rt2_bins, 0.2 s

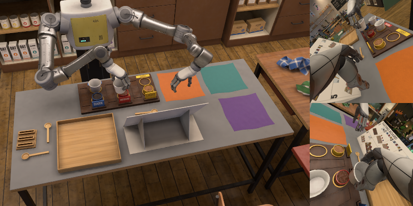R 530 114 975, 0 0 -100, 66 75 0, 61, tips 12 10 134, 25 86 135, 7 89 135, -11 85 131. L 618 455 967, 0 0 -100, -8 100 0, 79, tips 11 -3 134, 25 -98 136, 7 -99 135, -11 -99 132. Base. Camera 1811 -68 2231, -64 20 -74, 26 97 3

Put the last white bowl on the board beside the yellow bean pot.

0 109 155 128 128 128 142 141 128 128 128 128 128 128 128 128 128 128 128 128 128 128 128 128 128 128 60 128 128 128 128 128 128 128 128 128 128 128 128 128 128 128
